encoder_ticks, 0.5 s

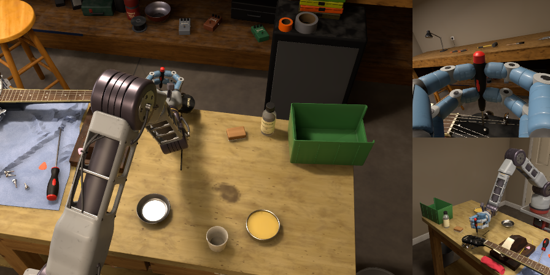R joints 10 46 113 -35 -75 113, 981 9 183, 92 39 4, 39 -90 -19, 9, tips 18 -13 130, 18 12 130, -18 9 131, -18 -10 131. Torso joints 466. Base. Camera 4 -371 1194, 60 15 -79, 21 -98 -2
2164,2572,3335,1655,1197,3332,9,18,-13,130,18,12,130,-18,9,131,-18,-10,131,466,0,0,2048

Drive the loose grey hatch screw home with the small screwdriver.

2267,2755,2934,1123,971,3598,0,18,2,119,19,-15,108,-18,-14,114,-18,15,111,466,0,0,2048
